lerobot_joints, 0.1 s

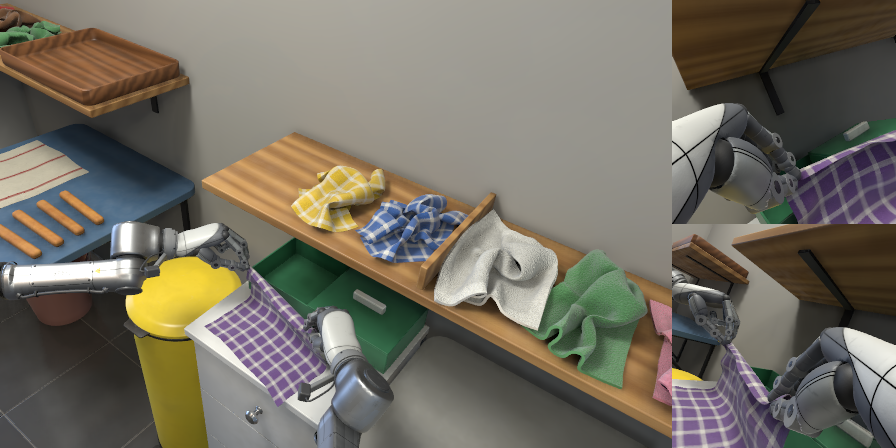R joints 46 44 -70 71 7 25 67, 730 -110 848, 21 64 -74, 55 55 63, 0, tips 18 48 133, 26 59 136, 7 54 134, -11 47 60. L joints 26 31 -38 91 10 -17 45, 745 125 862, 49 -46 -74, -75 22 -63, 0, tips 19 -49 132, 26 -57 135, 5 -55 134, -11 -46 61. Torso joints 725. Base. Camera 211 -571 1637, 62 51 -60, 67 -74 7
{"right_j1.pos": 45.5, "right_j2.pos": 44.2, "right_j3.pos": -70.0, "right_j4.pos": 71.2, "right_j5.pos": 6.9, "right_j6.pos": 24.6, "right_j7.pos": 67.4, "right_grip.pos": 0, "right_thumb_x.pos": 18.3, "right_thumb_y.pos": 48.5, "right_thumb_z.pos": 132.6, "right_index_x.pos": 25.6, "right_index_y.pos": 58.7, "right_index_z.pos": 135.9, "right_middle_x.pos": 7.1, "right_middle_y.pos": 54.4, "right_middle_z.pos": 134.2, "right_ring_x.pos": -10.8, "right_ring_y.pos": 46.8, "right_ring_z.pos": 60.3, "left_j1.pos": 25.7, "left_j2.pos": 31.3, "left_j3.pos": -37.7, "left_j4.pos": 90.7, "left_j5.pos": 9.6, "left_j6.pos": -16.6, "left_j7.pos": 45.1, "left_grip.pos": 0, "left_thumb_x.pos": 18.5, "left_thumb_y.pos": -49.4, "left_thumb_z.pos": 132.1, "left_index_x.pos": 26.2, "left_index_y.pos": -56.7, "left_index_z.pos": 135.0, "left_middle_x.pos": 5.2, "left_middle_y.pos": -54.6, "left_middle_z.pos": 133.7, "left_ring_x.pos": -10.9, "left_ring_y.pos": -46.4, "left_ring_z.pos": 60.5, "t1.pos": 725.5, "forward.pos": 0.0, "left.pos": 0.0, "turn_left.pos": 0.0}

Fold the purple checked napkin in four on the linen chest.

{"right_j1.pos": 45.1, "right_j2.pos": 42.0, "right_j3.pos": -68.5, "right_j4.pos": 68.1, "right_j5.pos": 7.9, "right_j6.pos": 24.8, "right_j7.pos": 66.1, "right_grip.pos": 0, "right_thumb_x.pos": 19.4, "right_thumb_y.pos": 64.0, "right_thumb_z.pos": 125.3, "right_index_x.pos": 23.0, "right_index_y.pos": 47.2, "right_index_z.pos": 131.0, "right_middle_x.pos": 6.3, "right_middle_y.pos": 47.0, "right_middle_z.pos": 129.9, "right_ring_x.pos": -10.8, "right_ring_y.pos": 46.0, "right_ring_z.pos": 60.8, "left_j1.pos": 26.9, "left_j2.pos": 29.0, "left_j3.pos": -36.6, "left_j4.pos": 85.6, "left_j5.pos": 9.6, "left_j6.pos": -13.4, "left_j7.pos": 44.1, "left_grip.pos": 0, "left_thumb_x.pos": 19.4, "left_thumb_y.pos": -63.6, "left_thumb_z.pos": 125.4, "left_index_x.pos": 22.9, "left_index_y.pos": -47.9, "left_index_z.pos": 131.0, "left_middle_x.pos": 5.8, "left_middle_y.pos": -48.2, "left_middle_z.pos": 130.1, "left_ring_x.pos": -10.9, "left_ring_y.pos": -45.8, "left_ring_z.pos": 60.5, "t1.pos": 725.4, "forward.pos": -0.2, "left.pos": 0.0, "turn_left.pos": 0.0}
